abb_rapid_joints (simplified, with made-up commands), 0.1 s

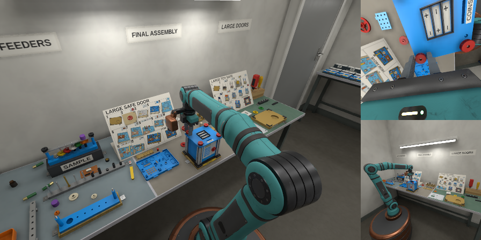R joints 27 -19 119 0 81 -101, 412 -180 170, 0 0 -100, -96 28 0, 31. Base. Camera -91 412 771, 57 -60 -56, -72 -69 1
MoveAbsJ [27.1,-19.5,118.6,-0.1,80.8,-100.6], v10, fine, tool0;
g_MoveTo 30.9;
Set_base [0.0,0.0,0.0];

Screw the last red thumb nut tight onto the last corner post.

MoveAbsJ [27.1,-19.4,118.5,0.0,80.9,-112.6], v10, fine, tool0;
Set_base [0.1,0.1,0.0];
